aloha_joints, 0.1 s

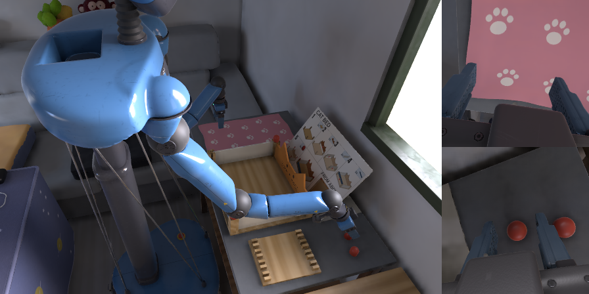R joints 11 26 69 1 -60 -2, 708 -339 60, 56 -10 -82, -17 -99 0, 50. L joints 35 4 112 0 -115 -35, 378 427 80, 0 0 -100, 0 -100 0, 94. Torso joints 656. Base. Camera 55 -867 1082, 19 72 -67, 97 -25 0
[0.617, 0.068, 1.948, 0.001, -2.011, -0.615, 1.00, 0.199, 0.455, 1.208, 0.018, -1.054, -0.031, 0.53, 0.656, 0.000, 0.000, 0.000]

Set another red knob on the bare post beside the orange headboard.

[0.616, 0.068, 1.948, 0.001, -2.011, -0.615, 1.00, 0.195, 0.462, 1.152, 0.016, -1.005, -0.028, 0.53, 0.656, 0.000, 0.000, 0.000]
